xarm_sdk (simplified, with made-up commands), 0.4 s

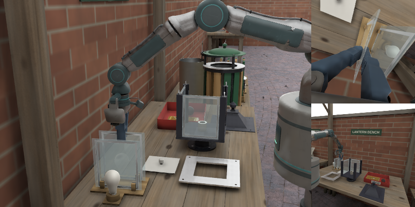R 720 184 183, 0 1 -100, -20 98 1, 3. Base. Camera 169 1271 684, 34 -90 -29, -94 -35 -1
arm.set_servo_cartesian([719.7, 183.8, 182.9, 179.5, 0.3, -168.6])
arm.set_gripper_position(29)
base.move(0.0, 0.0, 0.0)

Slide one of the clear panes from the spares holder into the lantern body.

arm.set_servo_cartesian([719.6, 183.2, 210.7, 180.0, 0.3, -168.4])
arm.set_gripper_position(0)
base.move(0.0, 0.1, 0.0)
